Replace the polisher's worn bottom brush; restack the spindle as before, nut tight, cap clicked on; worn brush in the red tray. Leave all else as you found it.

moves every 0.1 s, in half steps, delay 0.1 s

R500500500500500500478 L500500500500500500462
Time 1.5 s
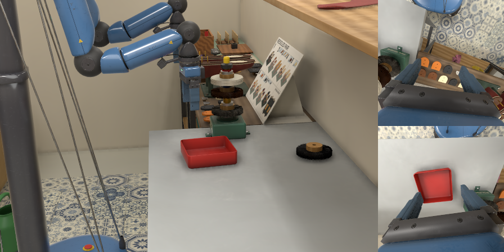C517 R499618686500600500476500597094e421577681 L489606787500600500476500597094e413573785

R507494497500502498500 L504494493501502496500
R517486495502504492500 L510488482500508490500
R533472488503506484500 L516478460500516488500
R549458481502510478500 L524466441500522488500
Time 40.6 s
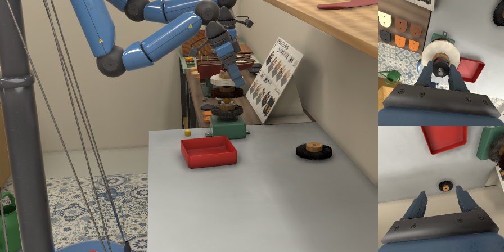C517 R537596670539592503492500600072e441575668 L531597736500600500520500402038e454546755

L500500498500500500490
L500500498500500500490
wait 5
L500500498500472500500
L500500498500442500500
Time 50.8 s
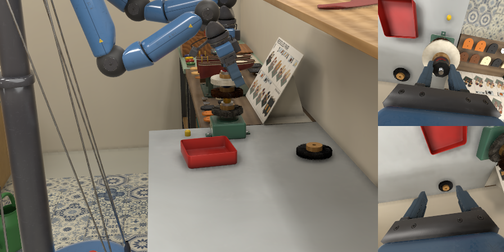C517 R537596670539592503492500600072e441575668 L531597736500600500473500596038e454546755

L500494498502390500500
L500494498500392500500
L500494498500392500500
L500494498500390500500
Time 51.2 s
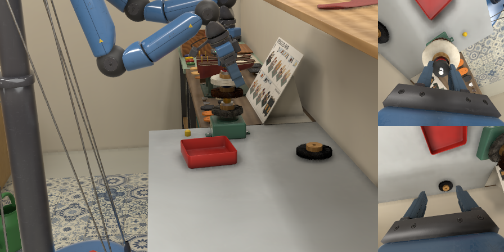C517 R537596670539592503492500600072e441575668 L531597736500600500411500545038e454546755

L500494498500392500500
L500492498500392500500
L500496498500390500500
L500500498500394500500
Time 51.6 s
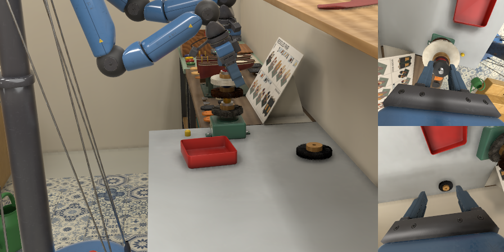C517 R537596670539592503492500600072e441575668 L531596736500600500407500464038e454545755

L500500498500412500500
L498500498500432500500
L500500498500462500500
L500500500
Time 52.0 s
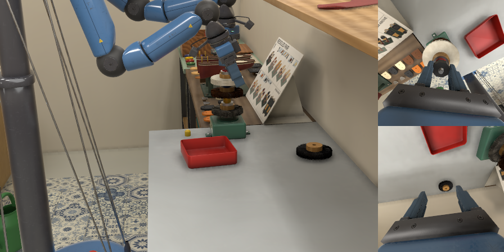C517 R537596670539592503492500600072e441575668 L531596736500600500444500417038e454545755

hold
hold
L500488500
L500478500
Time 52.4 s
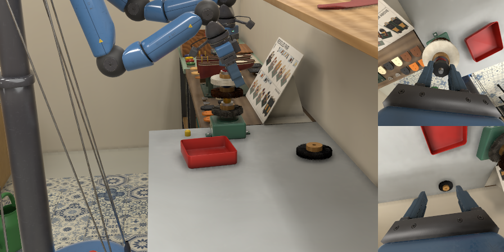C517 R537596670539592503492500600072e441575668 L531596736500600500445500416038e454545755

L500468498
L498464498
L500468498
L500474500
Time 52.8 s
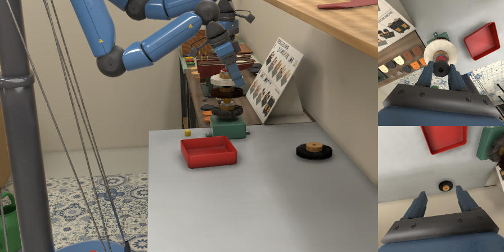C517 R537596670539592503492500600072e441575668 L531589736500600500445500416038e455544755

L500484502
L500494500
hold
hold
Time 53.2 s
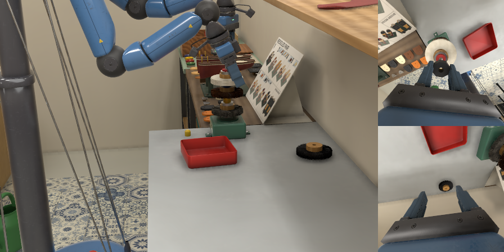C517 R537596670539592503492500600072e441575668 L531586736500600500445500416038e455544755

R495498513500498498478 L502500513500496500500
R492496531501494494500 L502500529500494500500
R484494558504488489500 L506500552500490500500
R478494581505482487500 L510498575500486500500
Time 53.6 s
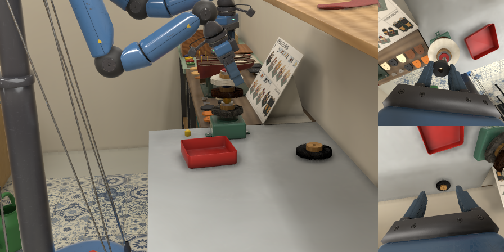C517 R535595677543590507487499599061e437576669 L533586742500600500449500414038e456544758

R476492593505480485500 L513498588500484500500
R475492597505478483500 L515500591500484500500
R472492599507478483500 L515500591500482500500
R473490597507480483500 L513498588500482498500
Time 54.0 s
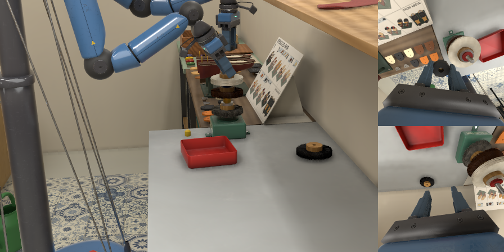C517 R530593699552584517471498596050e429578671 L536586762500600500461499408038e458543767

R475490595508480481500 L514498586500484498500
R473492597505478483500 L511500580500486500500
R473492595505478483500 L509498559500488500500
R477492587507480485500 L507498536
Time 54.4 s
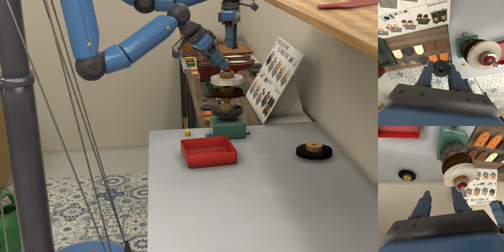C517 R524592720559575529456500590050e423578671 L539586779500600499471499404038e460540775

R481492564506486489500 L503500515502498500500
R488496538504492493500 L500498502
R495498517
hold
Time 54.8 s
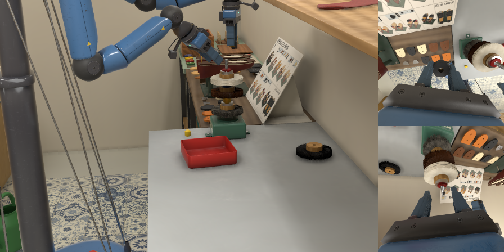C517 R522591731561571536450500586050e422579672 L539586781500600500472500404038e460540776

R500500500500498500500
R500500500
hold
hold
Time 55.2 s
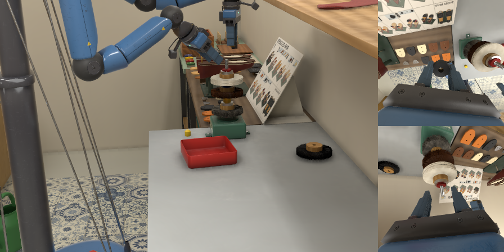C517 R522591731561571536449500586050e422579672 L539586781500600500472500404038e460540776

hold
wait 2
R498500498
hold
R500498498
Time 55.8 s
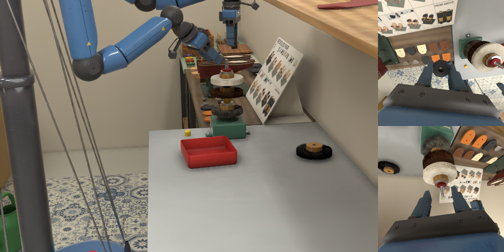C517 R522591730561571536449500586050e422579671 L539586781500600500472500404038e460540776

hold
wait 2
R511508508
R525516517
R542526527
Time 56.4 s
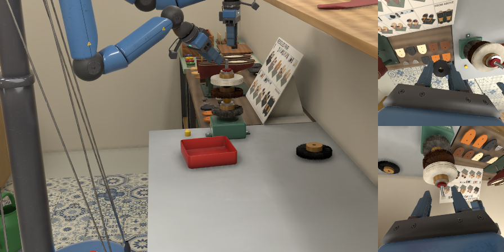C517 R523592731561571536449500586050e424578673 L539586781500600500472500404038e460540776

R551532532
R542526527
R525514517
R509504506
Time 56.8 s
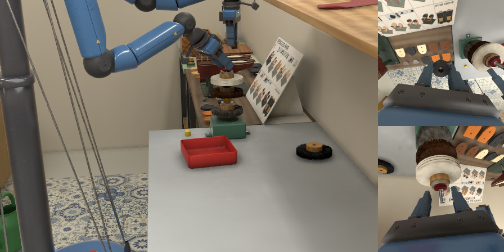C517 R533598737561571536449500586050e431577677 L539586781500600500472500404038e460540776

R500500500
hold
R498498500500500500460
R500498500500500500460
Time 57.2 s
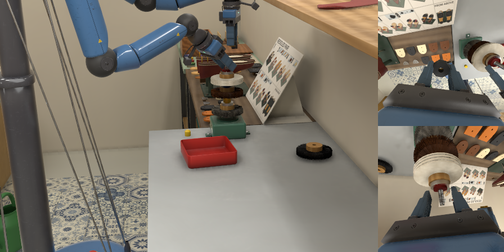C517 R534598737561571536449500586050e431577677 L539586781500600500472500404038e460540776

R500500500500500500460
R500500500
R500500500500500500460
R498498500500500500470
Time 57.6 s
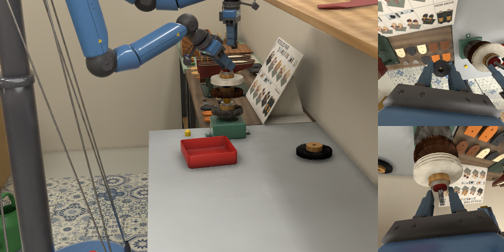C517 R534598738561571536449500586029e431577677 L539586781500600500472500404038e460540776

hold
R500500500
hold
hold
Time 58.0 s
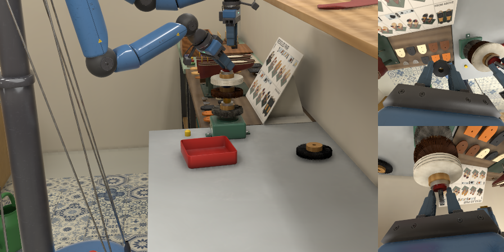C517 R534598738561571536449500586028e431577677 L539586781500600500472500404038e460540776

hold
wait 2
R500482500
R500460500
R498438500
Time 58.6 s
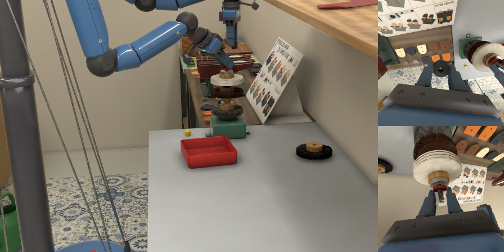C517 R534594738561571536449500586028e432577678 L539586781500600500472500404038e460540776

R494426499
R482444490
R463478479
R446518465
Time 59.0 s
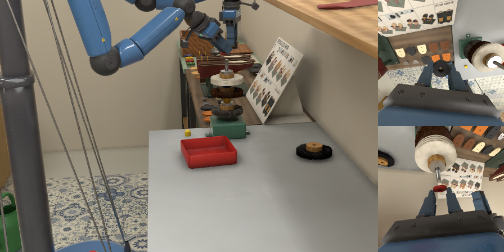C517 R529583735561571536449500586028e432577677 L539586781500600500472500404038e460540776

R437550459
R442574464
R453590470
R463600479
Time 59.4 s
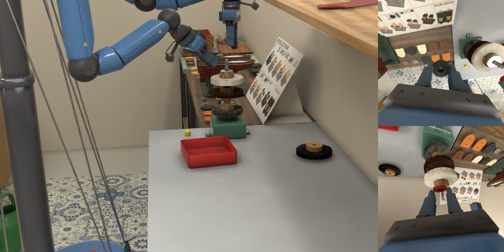C517 R517598728561571536449500586028e415579667 L539586781500600500472500404038e460540776

R471604482
R474604485
R476604485
R476604485
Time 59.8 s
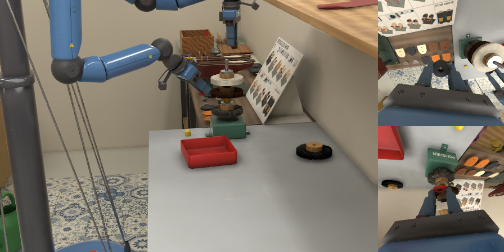C517 R511622724561571536449500586028e406578662 L539586781500600500472500404038e460540776

R478604486
R482604488
R485602491
R491592496
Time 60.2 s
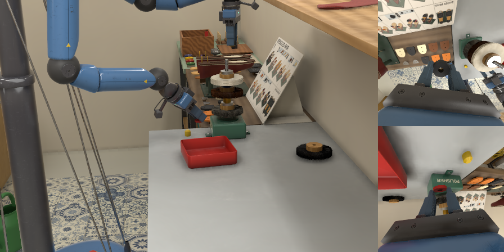C517 R507645722561571536449500586028e406578662 L539586781500600500472500404038e460540776

R496578499
R498552500
R498528500
R498512500
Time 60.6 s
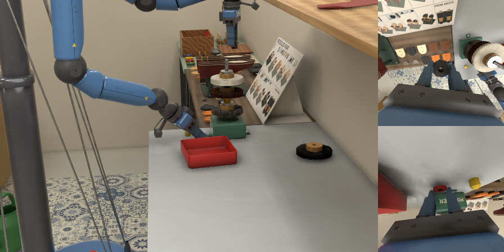C517 R506658721561571536449500586028e410578664 L539586781500600500472500404038e460540776

hold
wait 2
R500500500500500500520
hold
hold
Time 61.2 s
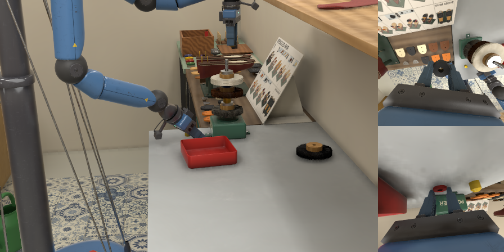C517 R506658722561571536449500586028e410578665 L539586781500600500472500404038e460540776

hold
hold
hold
R500496500
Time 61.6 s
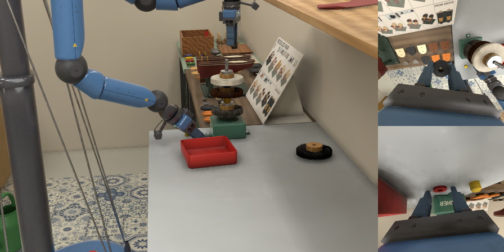C517 R506658721561571536449500586048e410579665 L539586781500600500472500404038e460540776

R498482498
R496466497500500500514
R496438497
R498412500
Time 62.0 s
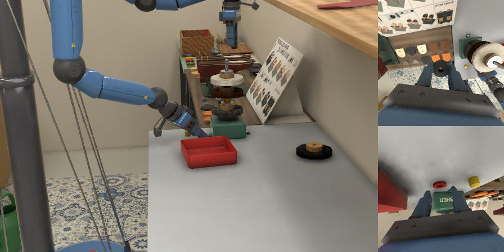C517 R506653721561571536449500586048e406578662 L539586781500600500472500404038e460540776

R507400505
R520398514
R525400517
R526400515
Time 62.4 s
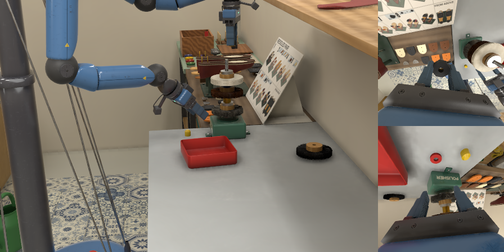C517 R508631723561571536449500586062e405578662 L539586781500600500472500404038e460540776

R526400515
R525400517
R527402518
R531410520
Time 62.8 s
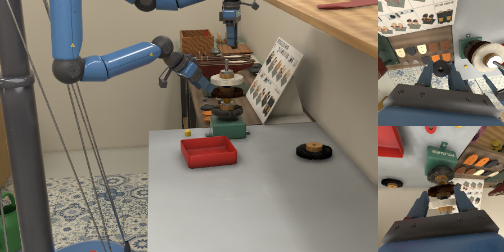C517 R514608726561571536449500586062e412579665 L539586781500600500472500404038e460540776

R546438527
R558472536
R564500539
R560514536
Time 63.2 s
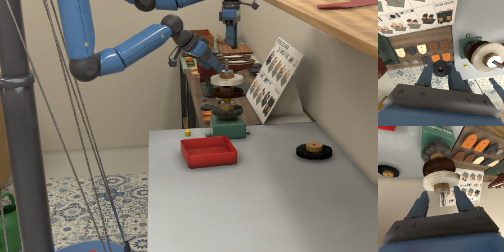C517 R525598733561571536449500586062e425578673 L539586781500600500472500404038e460540776

R542514527
R524508515
R509504506
hold
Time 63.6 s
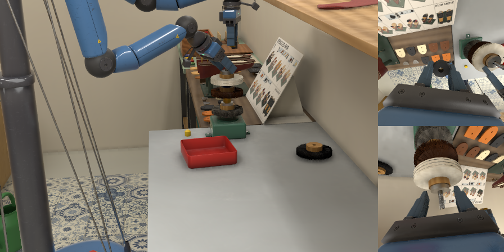C517 R534600738561571536449500586062e431577677 L539586781500600500472500404038e460540776

hold
R498500500500500500460
R500500500500500500460
R500500500500500500460
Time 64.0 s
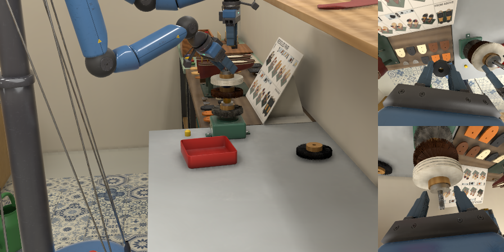C517 R533600738561571536449500586062e431577677 L539586781500600500472500404038e460540776

hold
R498498500500500500460
R498498500500500500460
hold
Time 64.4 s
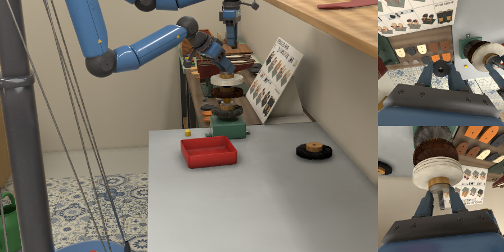C517 R533600738561571536449500586040e431577677 L539586781500600500472500404038e460540776

hold
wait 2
R500482500
R500462500
R500438500
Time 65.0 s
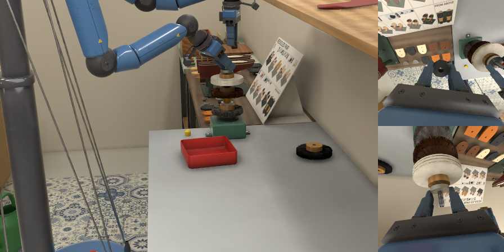C517 R534597738561571536449500586040e432577677 L539586781500600500472500404038e460540776

R498422500
R487432495
R471458490
R449496480
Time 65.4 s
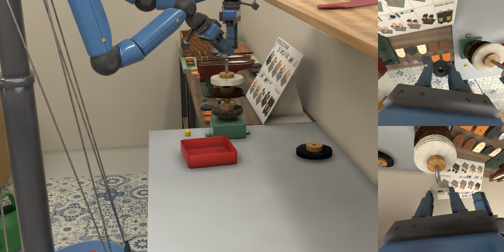C517 R531583737561571536449500586040e433577678 L539586781500600500472500404038e460540776

R432530472
R430558474500498498500
R439576478500496498500
R445586479500494500500
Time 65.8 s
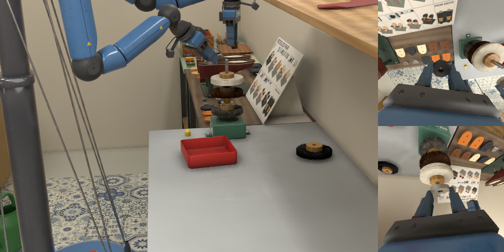C517 R516595732561570537448501585040e417579669 L539586781500600500472500404038e460540776

R449590482
R451592482500496500500
R451590482500494500500
R449588480
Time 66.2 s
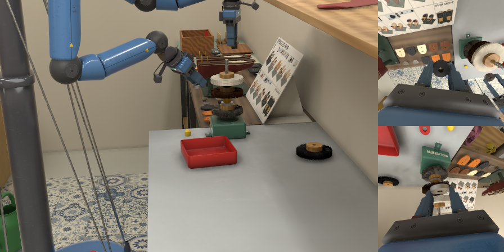C517 R505615728559571539444500583040e404578660 L539586781500600500472500404038e460540776

R449588480500496500500
R449590482500494500500
R451590482500494500500
R458594484
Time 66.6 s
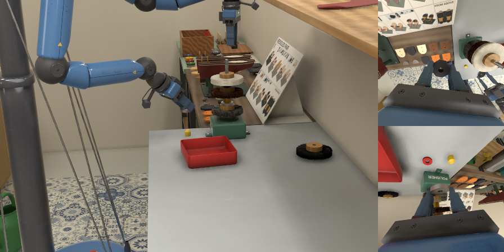C517 R494635724558570541441501581040e397575654 L539586781500600500472500404038e460540776

R470596488
R481586494500498502500
R492570498
R498546500500500500500
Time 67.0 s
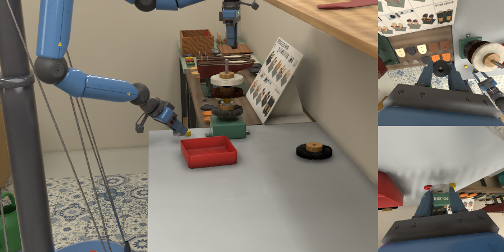C517 R489655722557571542440500580040e399576655 L539586781500600500472500404038e460540776

R498528500
hold
R500502500
hold
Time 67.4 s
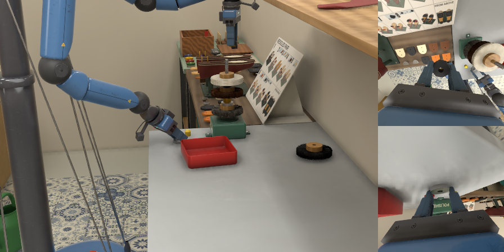C517 R489658722557570542441500580040e400577656 L539586781500600500472500404038e460540776

hold
R500500500500500500520
hold
hold
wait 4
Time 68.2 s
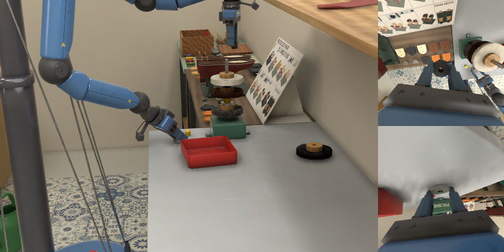C517 R489658722557570542441500580040e400577656 L539586781500600500472500404038e460540776

hold
hold
hold
R498496498
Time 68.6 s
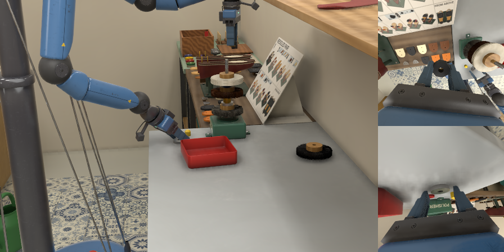C517 R489658722557570542441500580060e400577656 L539586781500600500472500404038e460540776

R496482497
R496464497500500500510
R502436498
R513412498500502500500
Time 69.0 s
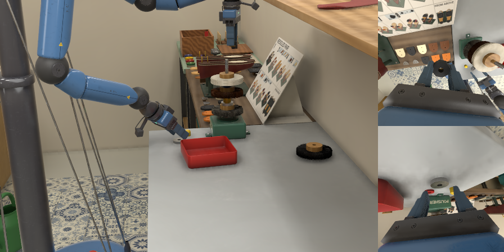C517 R489650722557571542441500580060e397575654 L539586781500600500472500404038e460540776

R529404506500504500500
R547408511500504500500
R556408515500506500500
R556410515500506500500
